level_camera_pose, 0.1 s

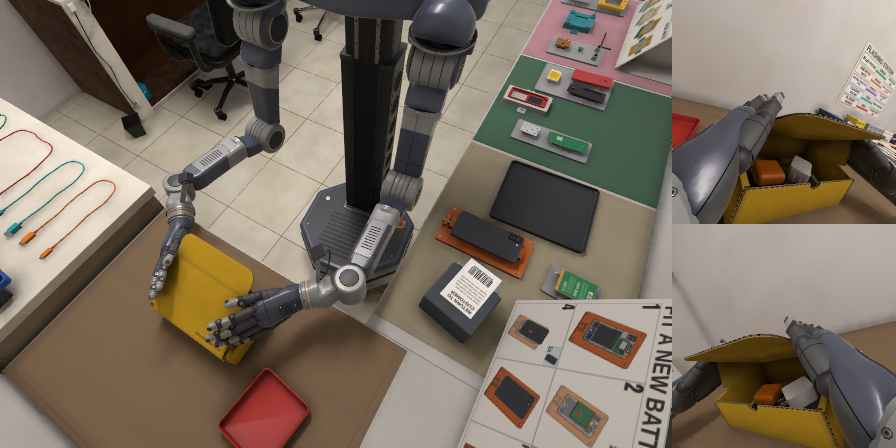R -332 700 299, 71 31 -63, -52 -38 -77, 28, tips 52 104 76, 26 140 101, 4 153 102, -18 145 97, -40 121 87. L -239 698 240, -88 32 35, 45 37 81, 29, tips 53 -104 76, 26 -143 97, 4 -153 102, -18 -145 97, -40 -119 88. Base. Camera 1639, -4 86 50, 100 5 0
R417675325571531437448462423028t500500500i500500500m500500500r500500500l500500500 L440674310412532535545537581029t500500500i500500500m500500500r500500500l500500500 B500500500

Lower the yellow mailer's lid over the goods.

R416679326572542445462458418027t496501500i500502497m500500501l501497503 L442674308416544531549540577029t500500499l501502502
